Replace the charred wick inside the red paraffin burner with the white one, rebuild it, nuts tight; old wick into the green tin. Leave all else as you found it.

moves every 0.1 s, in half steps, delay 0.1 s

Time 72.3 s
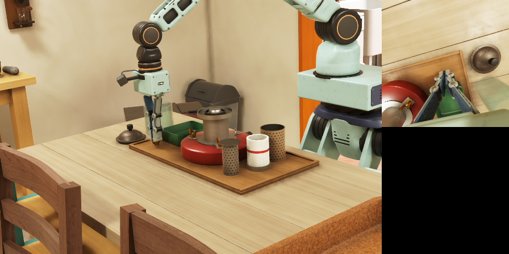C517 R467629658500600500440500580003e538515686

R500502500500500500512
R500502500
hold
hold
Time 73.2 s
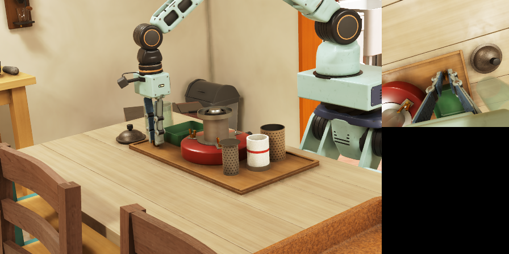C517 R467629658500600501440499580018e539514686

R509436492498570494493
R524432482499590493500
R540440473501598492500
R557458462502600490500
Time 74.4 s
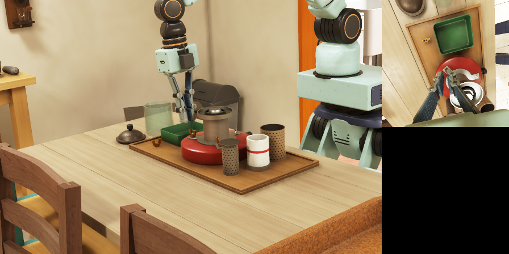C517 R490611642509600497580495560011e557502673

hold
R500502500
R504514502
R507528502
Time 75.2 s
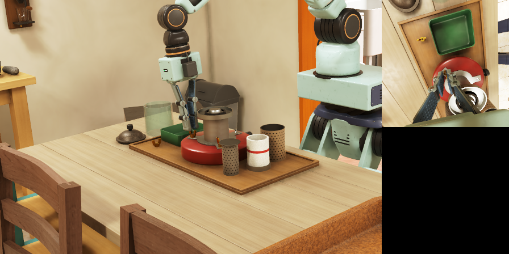C517 R492617642509600497580495560011e557503672

R500508500
hold
hold
R500500500500500500489
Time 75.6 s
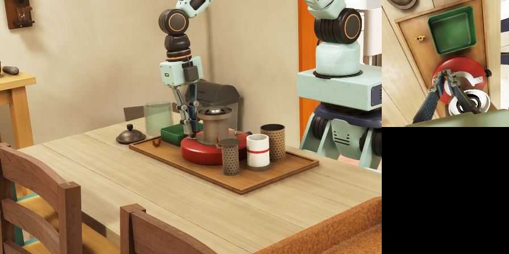C517 R493619642509600497580494560011e556504672

hold
hold
hold
hold
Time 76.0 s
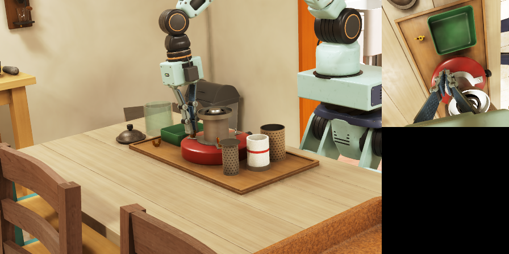C517 R493619642509600497580495560004e556504672

hold
hold
hold
R500498500498478501500
R500498500497450503500
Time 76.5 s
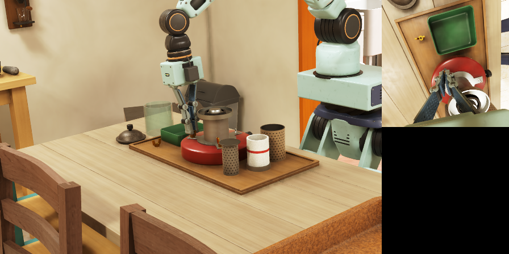C517 R493619642509600497580495560003e556504672

R500498500494420505500
R500498500492400506500
R501498502492392506500
R501498502492388506500
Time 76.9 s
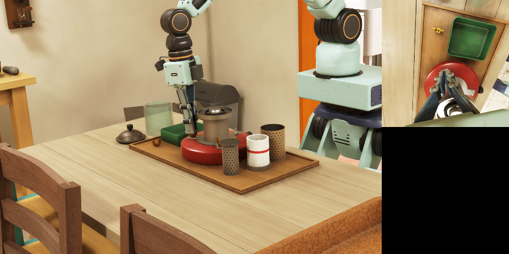C517 R493619641507600497536500593003e555503675

R501498502492388506500
R501498502493388504500
R501498504493388504500
R501498504490388503500
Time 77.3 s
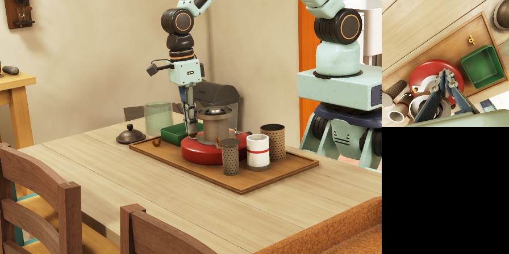C517 R493619641506600498455504589003e552503681

R501498504490388503500
R500498506491390502500e480504538
R500498506491390502500
R500498506491390502500
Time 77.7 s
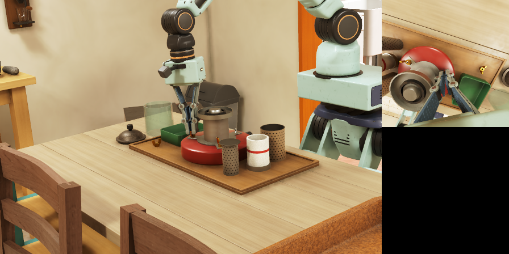C517 R493619641506600498403506524003e549503687

R500498506491388502500
R497498505491388502500
R497498505491390502500
R497498505490388503500
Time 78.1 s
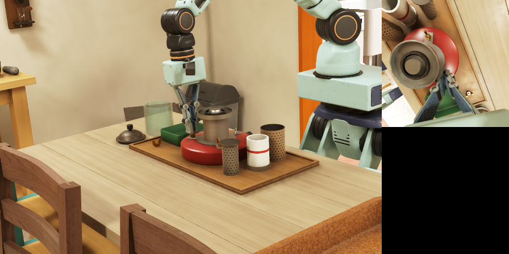C517 R493619641506600497417504444003e545505694

R495498504490390503500
R495498504490388501500
R495498504489390499500
R495498504487392500500
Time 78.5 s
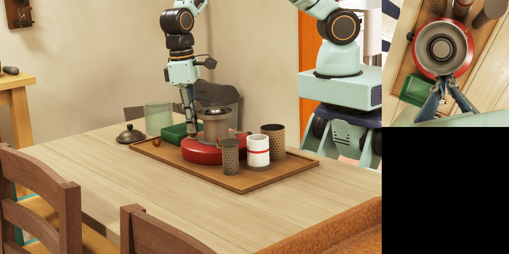C517 R493619641508600497487498401003e540508700

R494498502487412500500
R494498502490436501510
R494498502494466502505
hold
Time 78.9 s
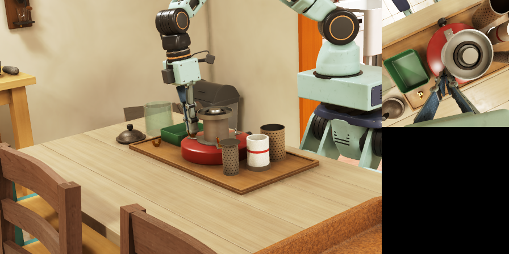C517 R493619641511599496551491414004e536513706

hold
R500498500
R498488501
R497478503502508499500
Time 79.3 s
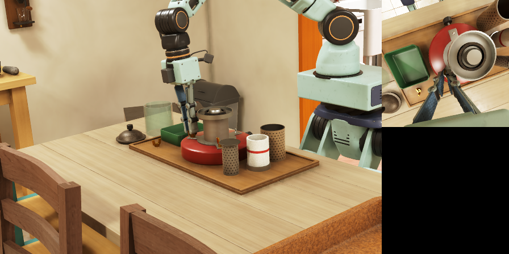C517 R492619642510599496554491417011e536513706

R497480503506548498500
R497492500510592497500
R499498498512612495500
R499500498512616495500
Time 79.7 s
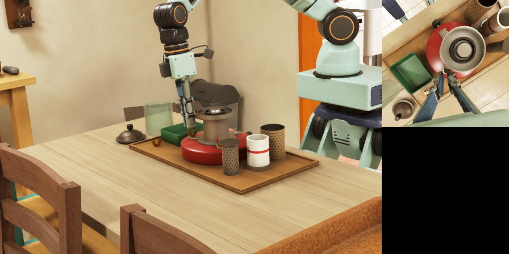C517 R492615642510599496522494403011e539510704

R498500501512616495500
R500500500512616495500
R500500500512614495500
R500500500512614495500
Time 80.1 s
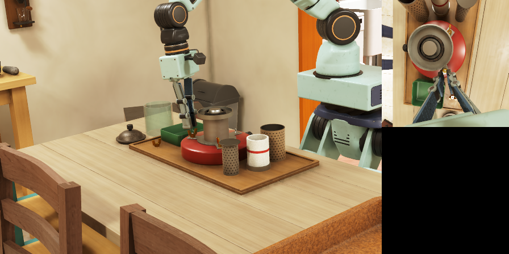C517 R492615642510599495439502421011e543506698

R500500500512616495500
R500500500510616494500
R500500500510616494500
R500500500513616494500
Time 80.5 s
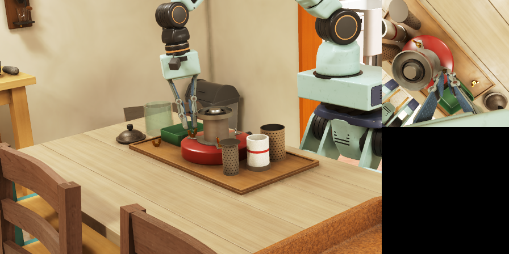C517 R492615642509599495400509496011e547503691

R500500500513614494500e510498475
R499500498512614495500
R498502501512616495500
R500500500510614494500
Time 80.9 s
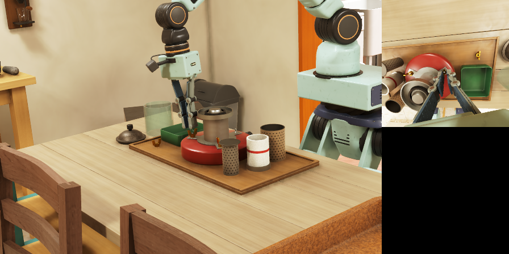C517 R491615642509600496434509575011e550502686

R500500500510614494500
R500500500512616495500
R502500499513616494500
R502500499513616494500
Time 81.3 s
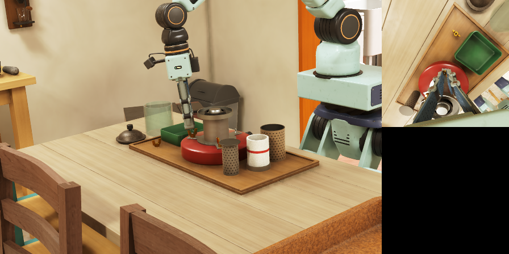C517 R491615642509599496515503599011e553502679

R500502500512614495500
R500502500512616495500
R501500502512614495500
R498500501512614495500
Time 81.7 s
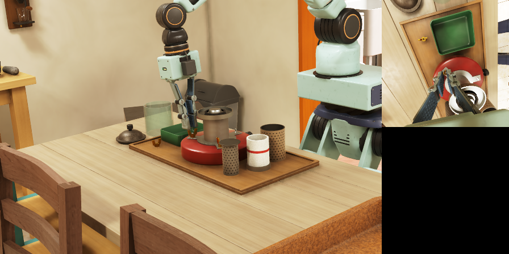C517 R492615642510599496585493552011e556503673

R500502500510614494500
R500502500510616494500
R503500500513616494500
R506500498513612494500
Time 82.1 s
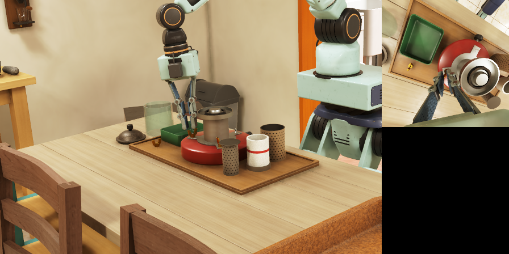C517 R491616642510599496594489467011e559505667

R505500496509590495500
R503502500506564495500
R501508502503534497500
R502516499
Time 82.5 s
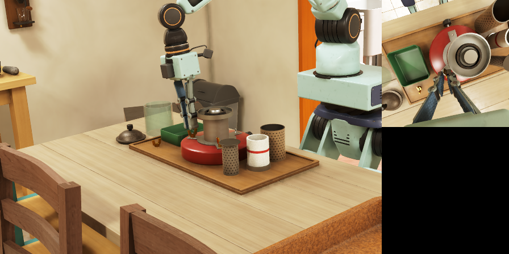C517 R492615642511599495551490415011e561506662

R502516499501496502500
R500514500500492500489
R500508500
hold
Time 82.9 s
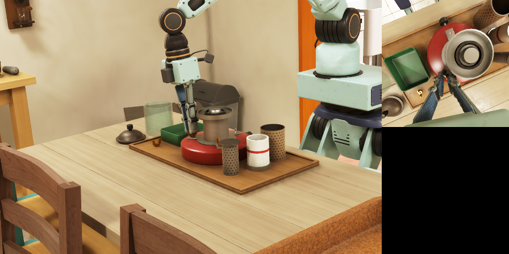C517 R493619642511599496549491414008e561508661

hold
hold
hold
hold
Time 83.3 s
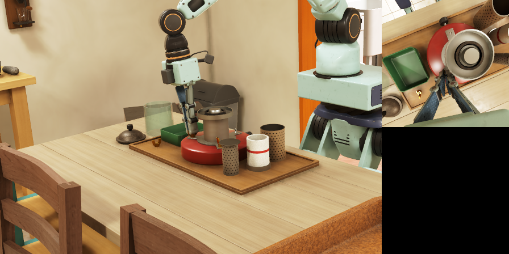C517 R493619641511599496550491414004e561508661

hold
R498500501497470503500
R498500501494440505500
R500500503490414506500
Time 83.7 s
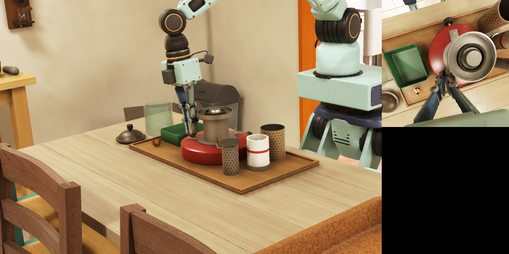C517 R493619641511599497562491422003e561508661

R500500503488398508500
R500500503489390509500
R500500503491390508500
R498500504491390505500
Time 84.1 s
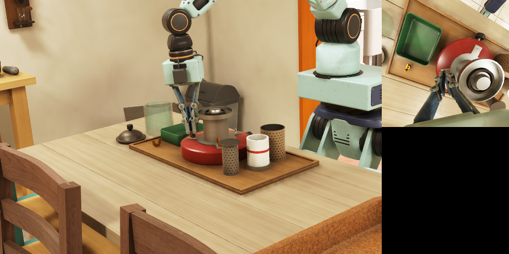C517 R493619641506600498599493487003e560505666

R498500504491388502500
R497500503491388502500
R497500503491388502500
R497500503491388502500
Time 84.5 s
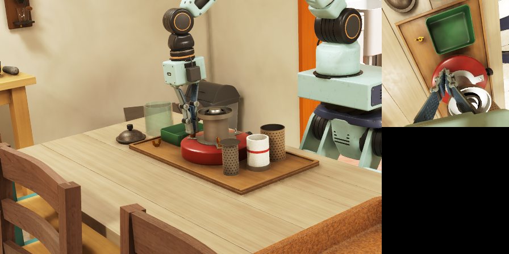C517 R493619641506600498576497565003e558503672

R497498503491388502500
R497498503491390502500
R497498503493388504500
R497498503493388504500
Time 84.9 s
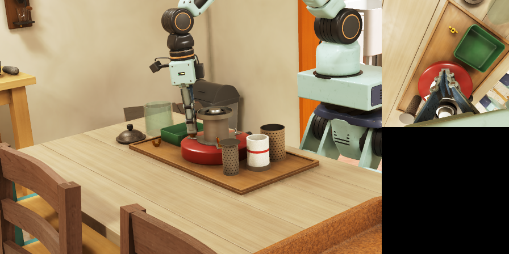C517 R493619641506600498503502600003e554502678

R497498503491388505500
R497498503491388505500e483500538
R497498503491390505500
R497498503490390503500
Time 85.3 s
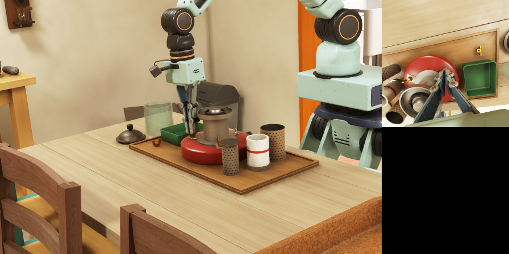C517 R493619641506600499427505569003e551503684

R498498501490388503500
R498498501490390503500
R498498501490390503500
R498498501491390502500
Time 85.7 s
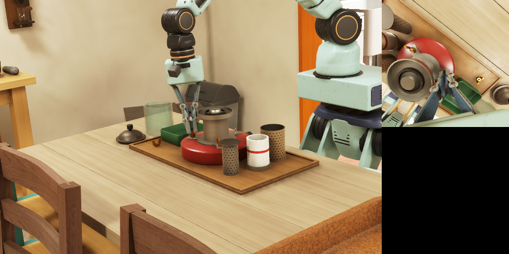C517 R493619641506600498400505492003e547503690

R498498501491388502500
R498498501491388502500
R498498501491388502500
R498498501490390501500
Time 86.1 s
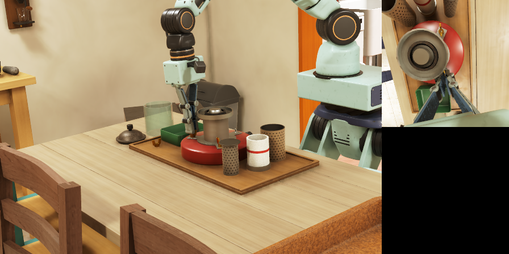C517 R493619641506600498440502420003e544506696

R497498503489390499500
R497496503489390499500
R498496504489392499500
R498496504489414499500
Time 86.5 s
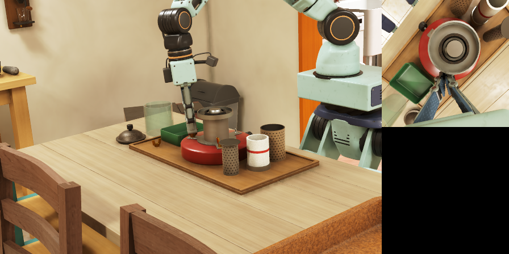C517 R493619641509600497519495402003e538510703

R498496504490438501510
R498496504493466501505
hold
hold
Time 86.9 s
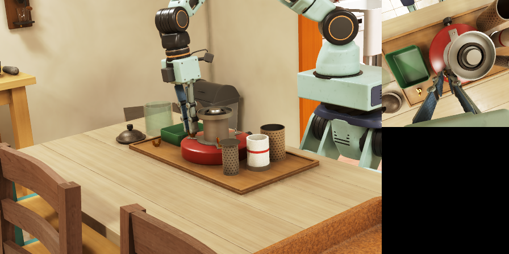C517 R492619642510599495555490417012e535513708

hold
R498488501
R496478501502508499500
R496480501506548498500
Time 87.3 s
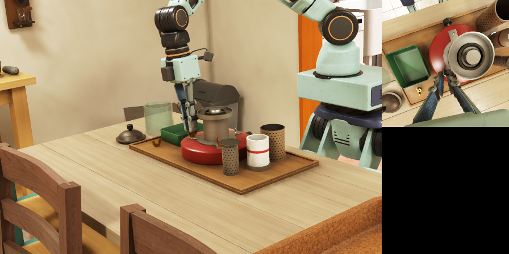C517 R492617642511599495554490416011e536513708

R497492500510592497500
R499498498512612495500
R499500498512614495500
R498500501512614495500
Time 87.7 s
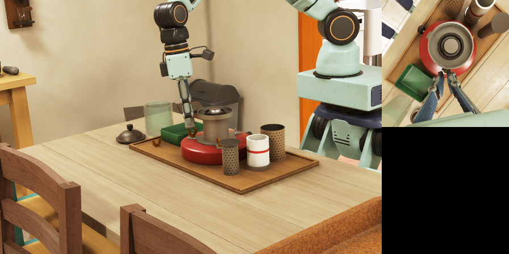C517 R492615642510599495489496401011e539509704

R500500500513616494500
R500500500513614494500
R500500500512614495500e515490477
R500500500512616495500
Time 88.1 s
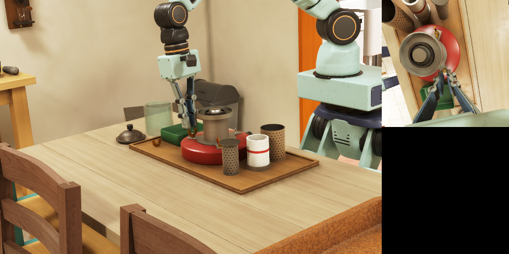C517 R491615642510599496417506444011e543506697

R500500500512616495500
R500500500512614495500
R500500500512616495500
R500500500510616494500
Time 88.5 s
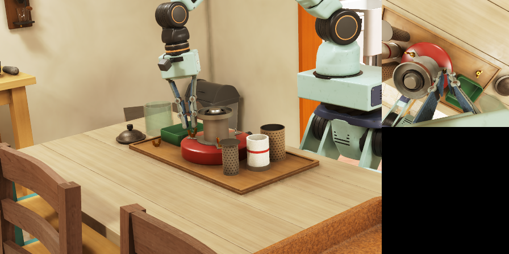C517 R492615642509600496405510528011e547503691

R500502500510616494500
R500500500513616494500
R500500500513614494500
R499500498512614495500
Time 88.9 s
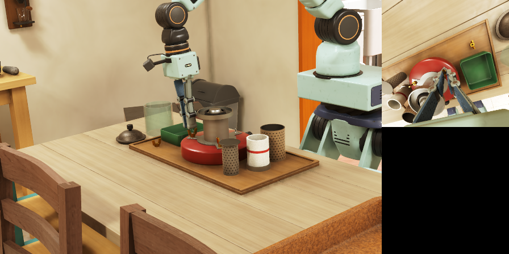C517 R491615642509599496461507592011e551503685

R500500500512616495500
R500500500512614495500
R500500500512616495500
R500502500512616495500
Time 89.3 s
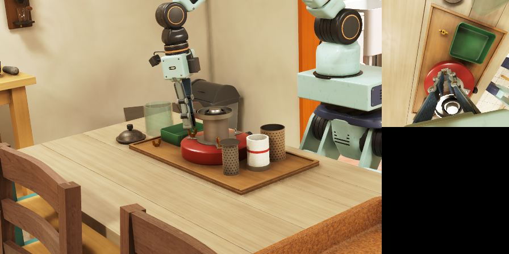C517 R491615642509599497546499589011e554503679

R501502502510616494500
R500500500510614494500
R500500500512616495500
R502502499513616494500
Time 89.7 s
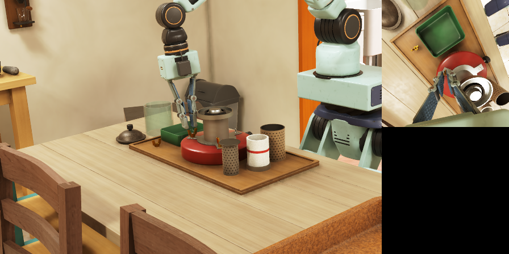C517 R491615642510599496597491521011e557503673

R503502500512614492500
R502500499512616495500
R504500499512612495500
R506500498510590494500
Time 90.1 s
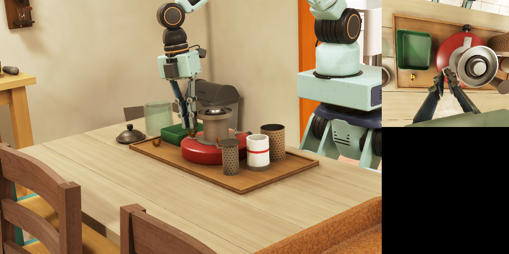C517 R492615642510599496578489439011e560505667

R503502497506566495500
R502508499503536497500
R501516502
R500518500501496502500
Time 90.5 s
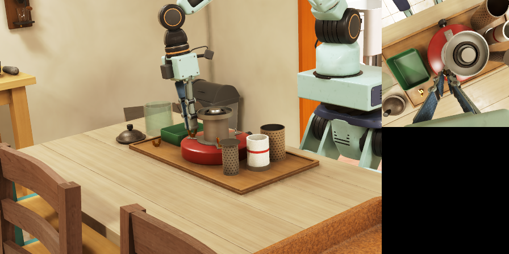C517 R493616642511599495546490412011e561506663

R500514500498492501489
R502508499500494500500
R500502500500498500500
hold
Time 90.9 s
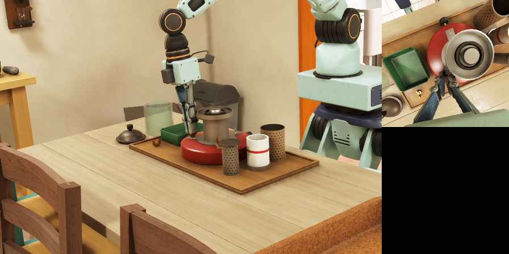C517 R493619641511599496550491414004e561507662

hold
hold
hold
hold
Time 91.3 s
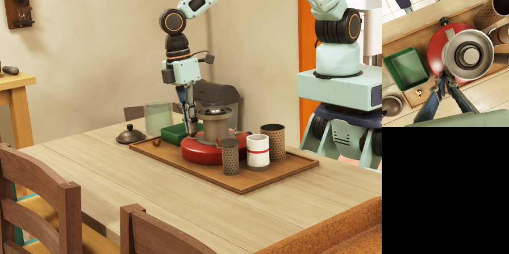C517 R493619641511599496550491414003e561507662

R498500501496470501500
R498500501493438504500
R498500501491414508500
R500500503489398509500
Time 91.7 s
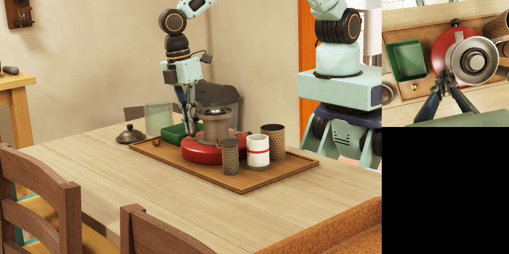C517 R493619641510599497573491433004e560507663

R500500503490390506500
R500500503491390505500
R500500503491388505500e484488537
R498498504490388503500
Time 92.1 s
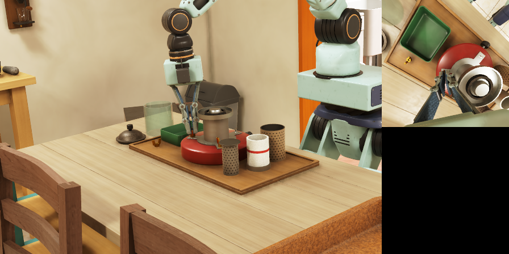C517 R493619641506600499599494508003e559504668

R497498503490388501500
R497498503491388502500
R497498503491390502500
R497498503491390502500
